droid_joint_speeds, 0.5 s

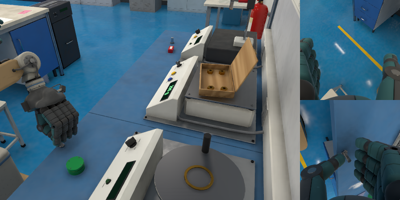R joints -26 3 116 -24 -102 80, 156 -407 847, -23 -45 -86, 7 -89 44, 22, tips 0 -26 180, 43 22 183, 14 22 183, -14 22 183, -43 22 183. L joints 6 32 98 56 -62 51, 576 297 1001, 60 -42 -68, -63 -77 -8, 156, tips 0 97 180, 43 -93 183, 14 -93 183, -14 -93 183, -43 -93 183. Torso joints 690. Camera -297 -936 1426, 76 30 -58, 35 -94 -2

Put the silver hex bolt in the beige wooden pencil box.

[0.00, 0.00, -0.05, 0.00, 0.05, 0.02, 0.87, 0.000, 0.003, 0.001, 0.000, 0.000, 0.000, 0.000, 0.000, 0.000, 0.000, 0.000, 0.000, 0.000, 0.000, 0.000, 0.00, 0.00, 0.00, 0.00, 0.00, 0.00, 0.00, 0.000, 0.000, 0.000, 0.000, 0.000, 0.000, 0.000, 0.000, 0.000, 0.000, 0.000, 0.000, 0.000, 0.000, 0.000, 0.000]
